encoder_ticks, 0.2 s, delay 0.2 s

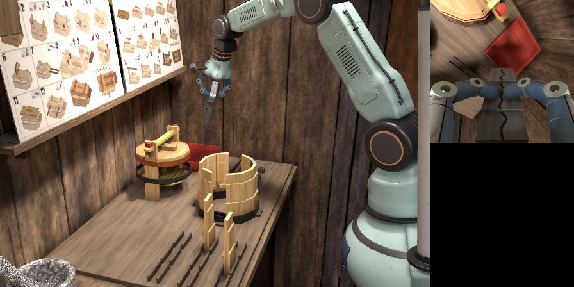R joints 30 25 79 5 49 40, 546 -313 292, 29 -17 -94, 28 -93 26, 13, tips 0 -15 131, 11 4 131, -15 8 133. Torso joints 274. Base. Camera 52 1042 675, 31 -88 -35, -94 -33 0
2391,2333,2947,2101,2609,2503,13,0,-15,131,11,4,131,-15,8,133,274,0,0,2048

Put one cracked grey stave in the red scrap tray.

2408,2500,2806,2117,2501,2407,0,0,-13,130,5,6,128,-6,3,128,274,0,0,2048
